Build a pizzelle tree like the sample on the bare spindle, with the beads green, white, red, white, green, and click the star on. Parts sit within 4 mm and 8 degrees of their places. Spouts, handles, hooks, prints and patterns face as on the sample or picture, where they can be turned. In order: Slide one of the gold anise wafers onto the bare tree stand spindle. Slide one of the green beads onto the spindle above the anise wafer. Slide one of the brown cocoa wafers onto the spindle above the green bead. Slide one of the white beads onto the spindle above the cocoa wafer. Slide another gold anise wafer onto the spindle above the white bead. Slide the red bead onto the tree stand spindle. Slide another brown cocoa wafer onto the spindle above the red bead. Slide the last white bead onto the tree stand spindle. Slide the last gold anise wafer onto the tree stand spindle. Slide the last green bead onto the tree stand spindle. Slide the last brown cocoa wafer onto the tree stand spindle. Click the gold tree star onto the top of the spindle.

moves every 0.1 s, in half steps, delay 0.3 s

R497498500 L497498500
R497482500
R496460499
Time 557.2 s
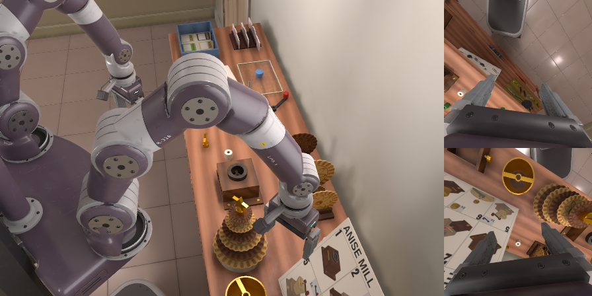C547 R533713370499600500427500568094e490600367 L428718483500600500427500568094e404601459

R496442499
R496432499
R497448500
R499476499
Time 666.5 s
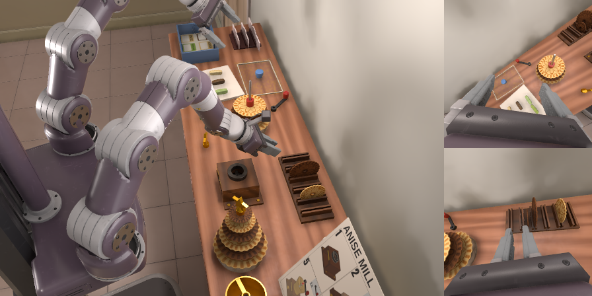C547 R538732452569570517522501403021e477633411 L504687544564576501454540421094e429621489

hold
hold
hold
R499500497501500498540
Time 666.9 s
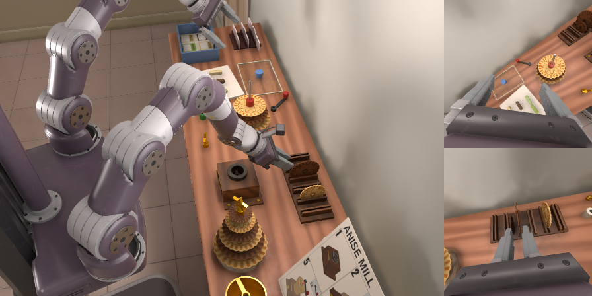C547 R544736447569571512517500402021e480635411 L504688544564576501454540421094e429621489

R499500497500500500540
R499498497500500500540
R499498497500500500516
R499498497
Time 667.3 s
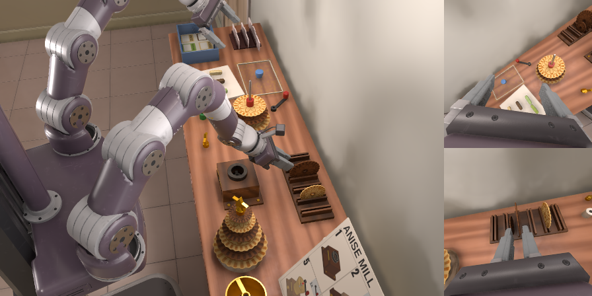C547 R544736447570571512517500402026e480636411 L504687544564576501454540421094e429621489

hold
hold
hold
hold
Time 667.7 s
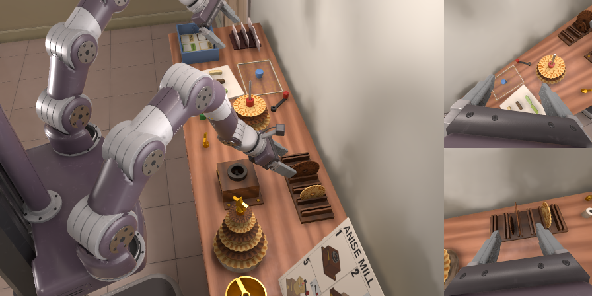C547 R544736447570571512517500402073e480636411 L504687544564576501454540421094e429621489

R499498497502500501460
R499498497502500501460
R499498496500500500460
R499498496500500500480
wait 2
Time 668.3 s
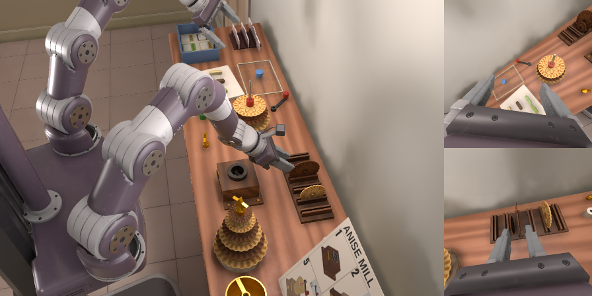C547 R544736447569571513517501402033e480635411 L504687544564576501454540421094e429621489

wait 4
R498500499
hold
hold
hold
R507502498501500498508
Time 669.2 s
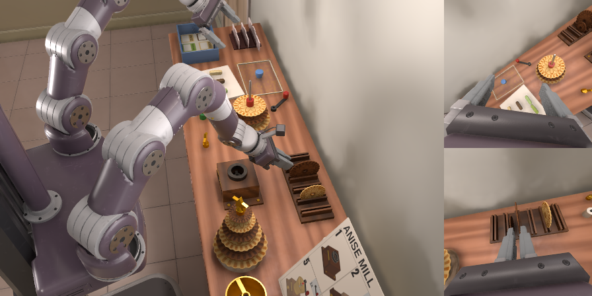C547 R544736447569571513517501402013e480636411 L504687544564576501454540421094e429621489

R516510497
R522516499
R523520500498500499500
R519516500
R511510500
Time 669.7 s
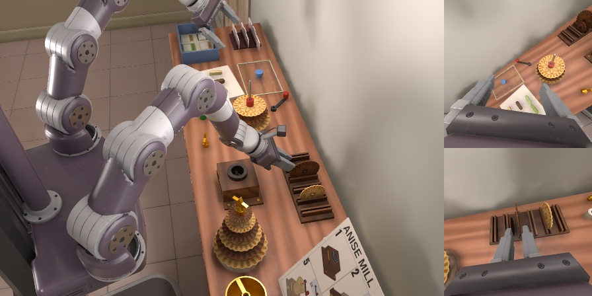C547 R545737447570570513517501402021e481637411 L504687544564576501454540421094e429621489

hold
R501498498
hold
hold
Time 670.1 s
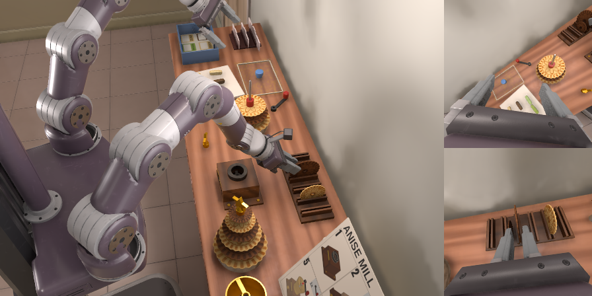C547 R550741448570571512517499402021e484642412 L504688544564576501454540421094e429621489

hold
R497496497
R491492495
R485486495
R479478495
R475474493
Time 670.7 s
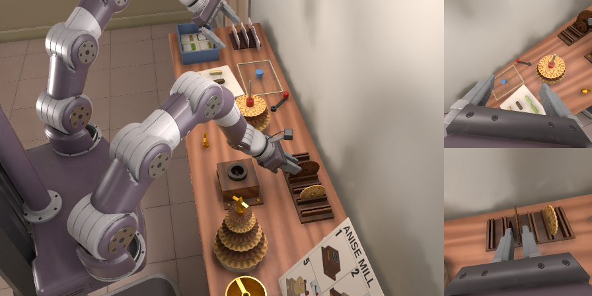C547 R550741448570570512517500402021e484641412 L504687544564576501454540421094e429621489

R477478492
R486486493
R493492495
hold
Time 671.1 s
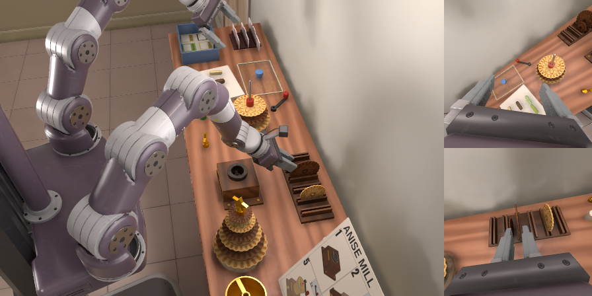C547 R546737447570570512518500402021e481637411 L504687544564576501454540421094e429621489

hold
hold
R499498497500500500540
R499498497500500500540
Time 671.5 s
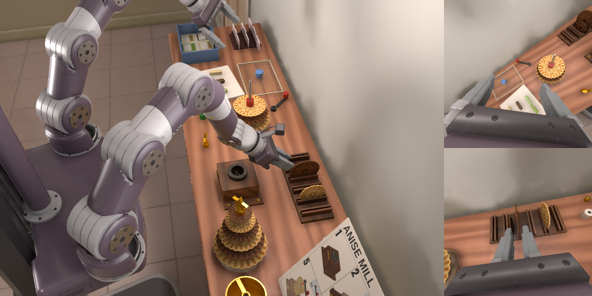C547 R544735447570570512517500402021e480635410 L504687544564576501454540421094e429621489

R499498497500500500540
R499498497500500500515
hold
hold
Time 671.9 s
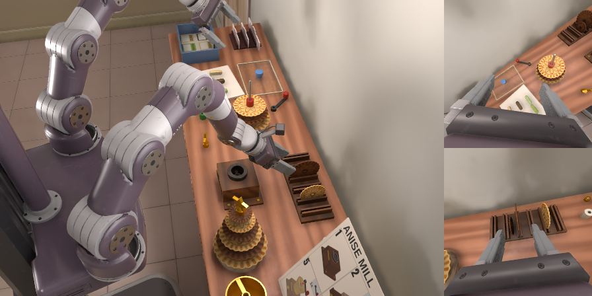C547 R544735447570570512517500402063e480635411 L504687544564576501454540421094e429621489

hold
hold
R499498497502500501475
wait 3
R503504497500500500475
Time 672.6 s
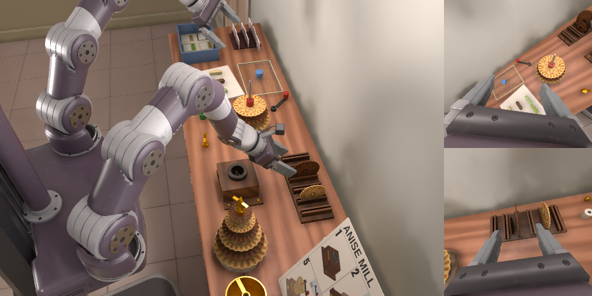C547 R544735447570571512517500401064e480635410 L504687544564576501454540421094e429621489

R509510499
R516516502
R523522502
R521522501
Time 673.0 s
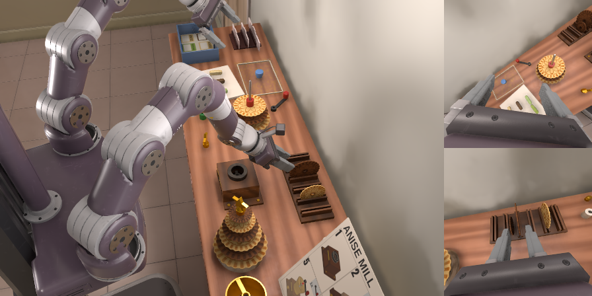C547 R544736447570571512517500402022e480635410 L504687544564576501454540421094e429621489

R515514499
R507506498
R501502498
hold
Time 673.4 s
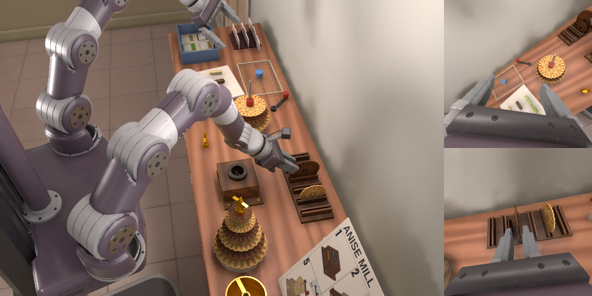C547 R548740448570571512517500401022e483640412 L504688544564576501454540421094e429621489

hold
hold
R498498499502500501485
hold
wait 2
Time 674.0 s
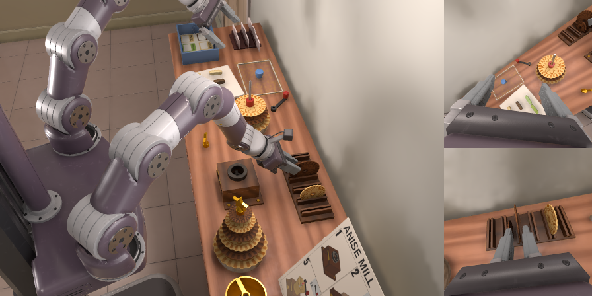C547 R549742448570571512517500402022e484642412 L504687544564576501454540421094e429621489

hold
hold
hold
hold
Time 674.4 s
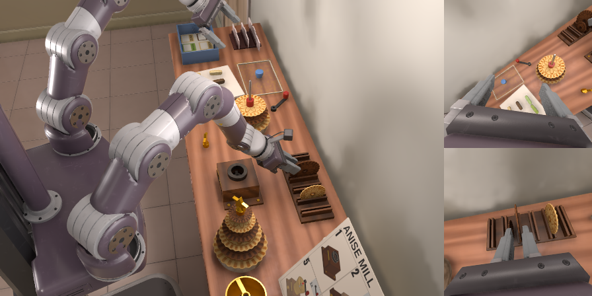C547 R549741448569571513517501401007e484642412 L504687544564576501454540421094e429621489

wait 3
R499486497
R499470497
R499456497498498499500
R499448497495496496500
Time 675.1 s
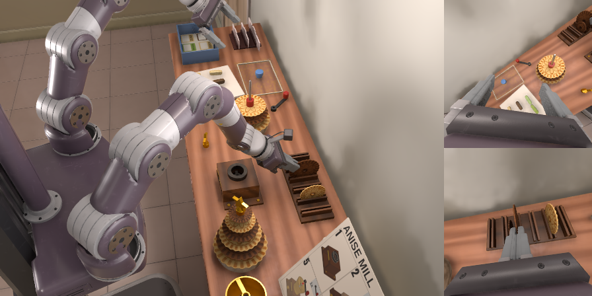C547 R549741448569571513517501402004e484642412 L504687544564576501454540421094e429621489

R501450496489490490500
R501458496481484483500
R503466499476480479500
R503472499476480479500
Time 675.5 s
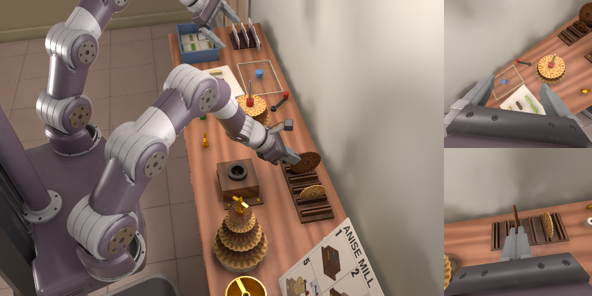C547 R549732448571570513520498402004e482636410 L504687544564576501454540421094e429621489

R501476496476480479500
R501476498474480478500
R501476498474482478500
R502476501476482479500
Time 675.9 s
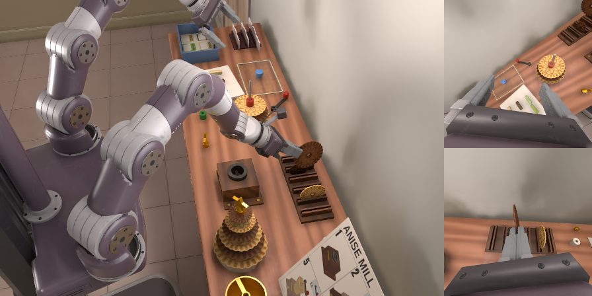C547 R550725448579561512532477408004e479633410 L504687544564576501454540421094e429621489

R502476501476482479500
R499476502474482478500
R497478501474484478500
R499478504475484476500
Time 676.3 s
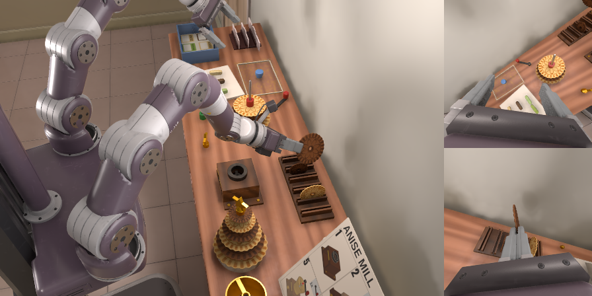C547 R551720449586550513539454420004e478633410 L504687544564576501454540421094e429621489

R499478504475484476500
R499478504474484478500
R498480506476484479500
R496480505476484477500
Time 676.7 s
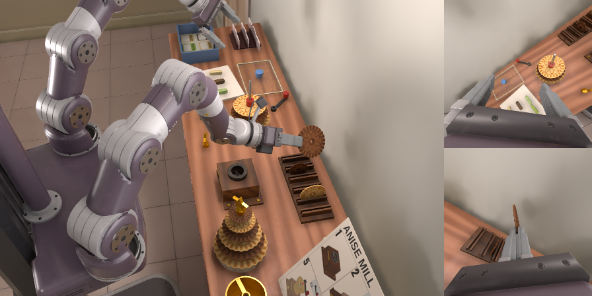C547 R550715450592536516538431439004e476634412 L504687544564576501454540421094e429621489

R495480507475486476500
R495480507473486475500
R495482509475486474500
R495482509475486474500
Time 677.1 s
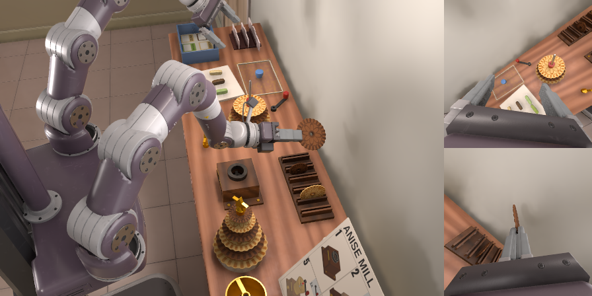C547 R550711452595524522531415458004e476635413 L504687544564576501454540421094e429621489

R494482511475488474500
R494484511475488474500
R493484513475488474500
R493484513475490474500
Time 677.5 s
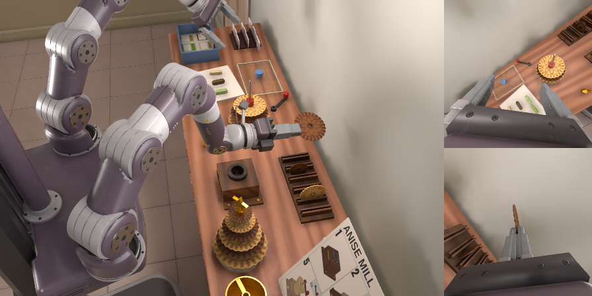C547 R549708454595512527519405476004e476637414 L504687544564576501454540421094e429621489

R493484514475490474500
R490486516475488474500
R490488518476490472500
R490488518474490472500
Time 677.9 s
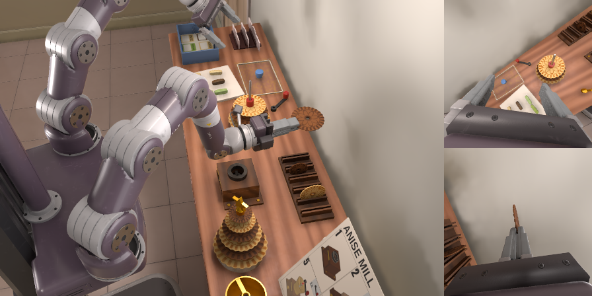C547 R548705458594500534501400496004e477641415 L504687544564576501454540421094e429621489

R489488519476490472500
R488490521476490472500
R486490521476492472500
R486492521476492472500
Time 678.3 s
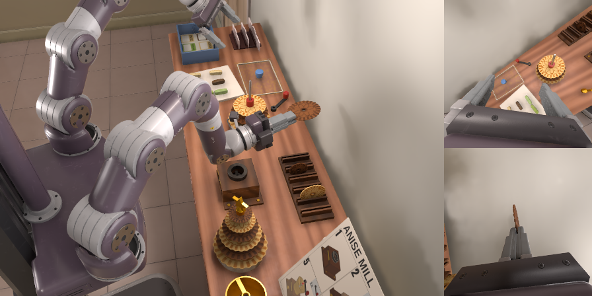C547 R546702462590488542480403515004e478644416 L504687544564576501454540421094e429621489

R486492521477492470500
R486490521477492470500
R486492522476492472500
R486492522477492470500
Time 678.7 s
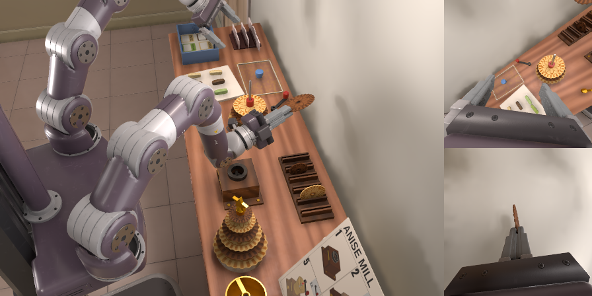C547 R543701468583477552457416532004e480649417 L504687544564576501454540421094e429621489

R486492521478492471500
R486492521478494471500
R486492522477494469500
R486492522477494469500
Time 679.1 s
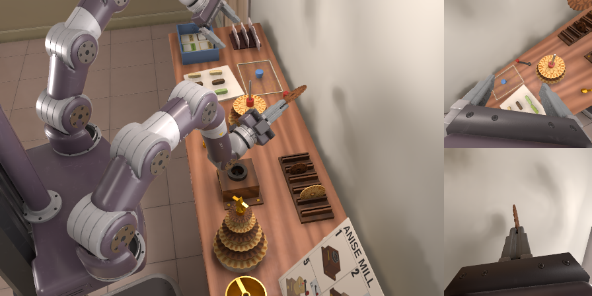C547 R540700473575471560440432542004e481651417 L504687544564576501454540421094e429621489

R486492522478494471500
R486492522478494471500
R484494522479494469500
R484494522479494469500
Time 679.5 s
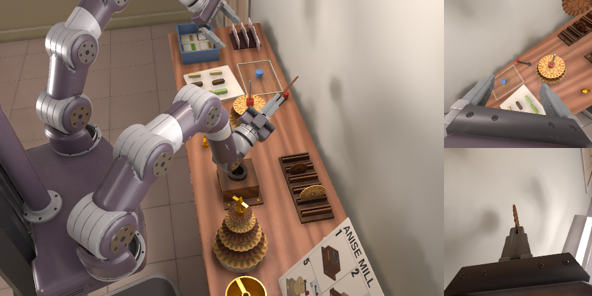C547 R537698479564466569424458549004e483654417 L504687544564576501454540421094e429621489

R484494522479494469500
R486494522480494467500
R486494522480494467500
R484494520482494468500
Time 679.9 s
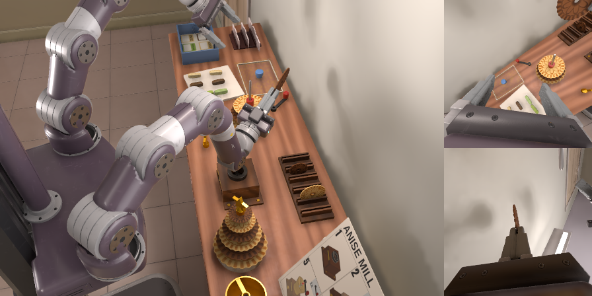C547 R534697484554464576416482551004e485655417 L504687544564576501454540421094e429621489

R484494520482494468500
R484496522482496468500
R484494522482496468500
R484496520482494468500
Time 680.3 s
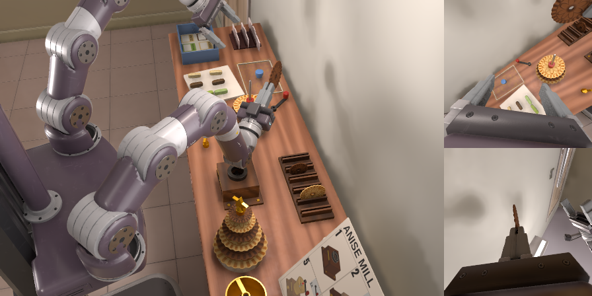C547 R531697489542464584413510548004e486656416 L504687544564576501454540421094e429621489

R484496520482494466500
R485498518482494466500
R488498517482494466500
R488500517484494467500
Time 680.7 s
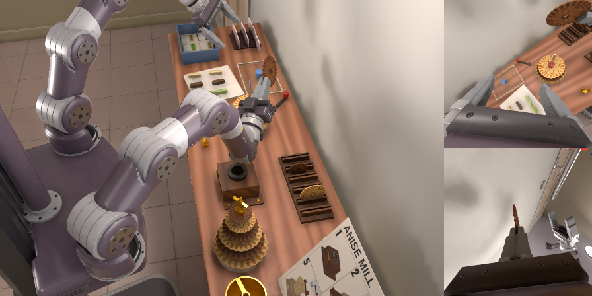C547 R528696495530468590417538541004e487655415 L504687544564576501454540421094e429621489

R486502516484494467500
R486504514485494465500
R489504513487494466500
R490506511487494466500
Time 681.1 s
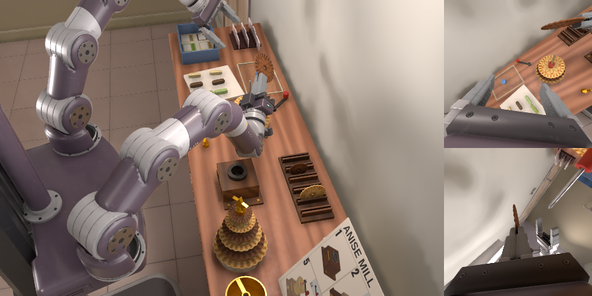C547 R526697499518473595429563531004e488655414 L504687544564576501454540421094e429621489

R490506511487492466500
R488508509487492466500
R489510507487492466500
R491512507487492466500
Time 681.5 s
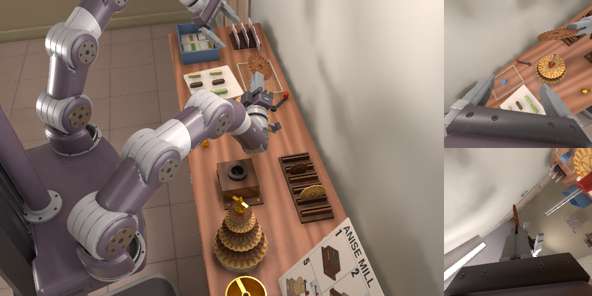C547 R523698503507480598447582521004e489655414 L504687544564576501454540421094e429621489

R492514506489492464500
R492516504489492464500
R493518502489492464500
R496518501491490467500
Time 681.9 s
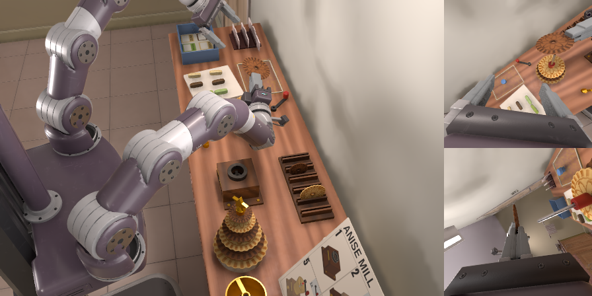C547 R521701505497489599469595509004e491656413 L504687544564576501454540421094e429621489

R496514499494492475500
R497510497496496482500
hold
hold
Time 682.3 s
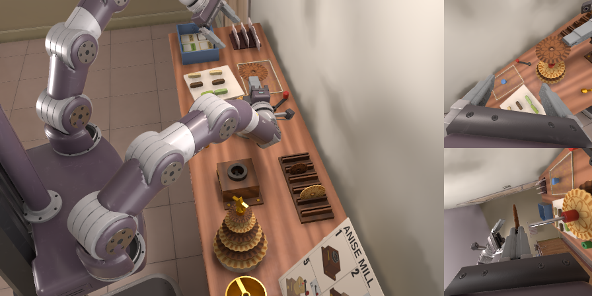C547 R520706506488499599496600501004e492658413 L504687544564576501454540421094e429621489

hold
R495502490e505498504 Le501504503
R491508484
R490514486
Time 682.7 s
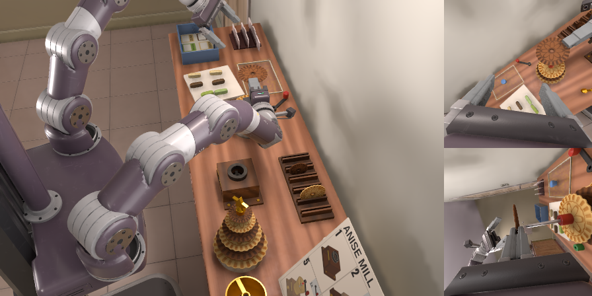C547 R520707506488500599500600500004e492658412 L504687544564576501454540421094e429621489

R493514491500500500505
hold
hold
hold
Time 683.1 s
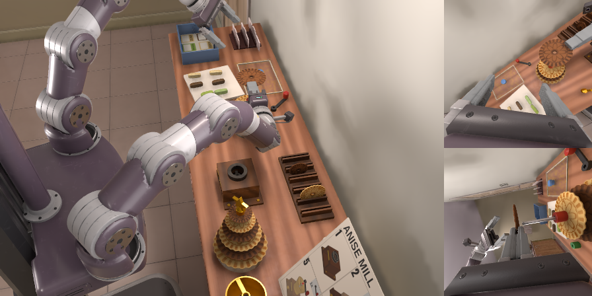C547 R519709504488500599500600499004e493657413 L504687544564576501454540421094e429621489

R499498497
R499504497
R499508497
R499506497
hold
